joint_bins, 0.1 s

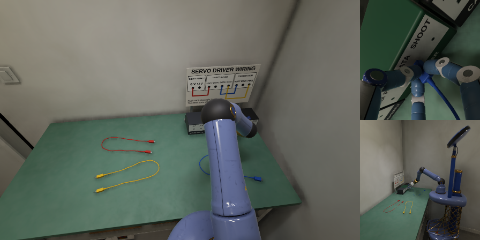R joints -3 56 -42 101 -60 -46 -117, 663 -218 61, 73 1 -68, -68 0 -73, 9, tips 0 -6 143, 15 6 145, -14 5 145. Torso joints 521. Base. Camera 23 141 752, 73 -9 -68, -12 -99 0

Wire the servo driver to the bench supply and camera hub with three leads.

127 125 127 131 126 128 128 19 128 127 128 129 128 128 127 129 128 128 128 128 128
